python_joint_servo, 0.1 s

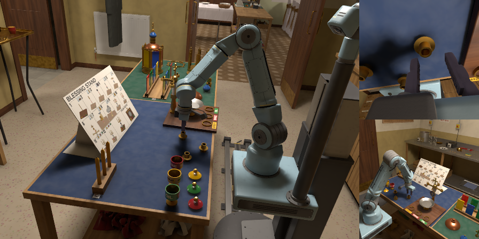R joints 47 23 47 127 -41 47 9, 431 -58 70, 0 -3 -100, 0 -100 3, 39. Torso joints 415. Base. Camera 331 1065 731, 9 -87 -48, -99 -14 6
arm.servo_j([0.818, 0.401, 0.825, 2.225, -0.717, 0.816, 0.152])
arm.gripper.move(0.039)
torso.move(0.415)
base.move(0.000, 0.000, 0.000)

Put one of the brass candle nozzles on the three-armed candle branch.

arm.servo_j([0.821, 0.415, 0.832, 2.223, -0.699, 0.808, 0.148])
